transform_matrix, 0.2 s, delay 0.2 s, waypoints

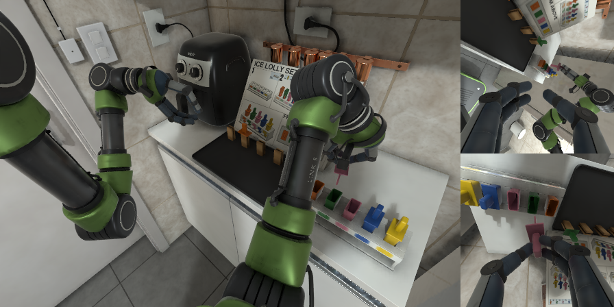R 617 15 1123, 34 18 -92, -47 88 0, 6, tips 0 -12 145, 12 11 146, -12 11 146. L 384 309 1203, 51 -62 -60, 43 -43 80, 17, tips 0 18 145, 12 -17 147, -12 -17 147. Base. Camera 218 -169 1489, 36 66 -66, 83 -54 -9
right matrix: -0.814 -0.473 0.338 0.617 -0.437 0.881 0.183 0.015 -0.384 0.001 -0.923 1.123; gripper: 0.006; thumb: 0.000 -0.012 0.145; index: 0.012 0.011 0.146; middle: -0.012 0.011 0.146
left matrix: 0.749 0.427 0.506 0.384 0.660 -0.427 -0.618 0.309 -0.048 0.797 -0.602 1.203; gripper: 0.017; thumb: 0.000 0.018 0.145; index: 0.012 -0.017 0.147; middle: -0.012 -0.017 0.147
base: 0.000 0.000 0.000

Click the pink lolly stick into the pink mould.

right matrix: -0.885 -0.220 0.411 0.609 -0.202 0.975 0.086 -0.045 -0.420 -0.007 -0.907 1.109; gripper: 0.000; thumb: 0.000 0.009 0.134; index: 0.012 -0.006 0.139; middle: -0.012 -0.006 0.138
left matrix: 0.751 0.418 0.511 0.384 0.659 -0.431 -0.616 0.309 -0.038 0.800 -0.599 1.204; index: 0.012 -0.016 0.147
base: 0.000 0.001 0.001
